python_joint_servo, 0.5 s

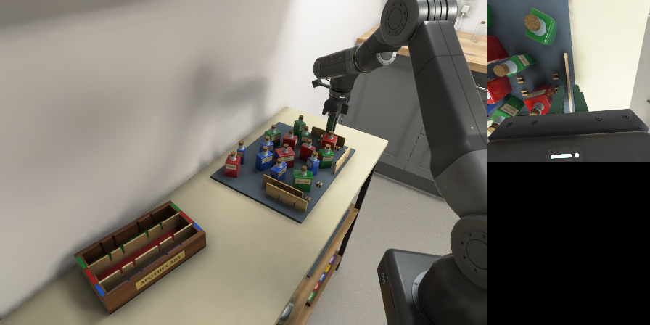R joints 66 62 56 0 62 -39, 264 -625 62, 0 0 -100, -45 -89 0, 16. Torso joints 470. Base. Camera 432 375 638, 10 -79 -61, -99 -16 4
arm.servo_j([1.156, 1.077, 0.974, 0.003, 1.087, -0.687])
arm.gripper.move(0.016)
torso.move(0.470)
base.move(0.000, 0.000, 0.000)

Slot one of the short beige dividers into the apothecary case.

arm.servo_j([1.155, 1.099, 0.979, 0.003, 1.060, -0.687])
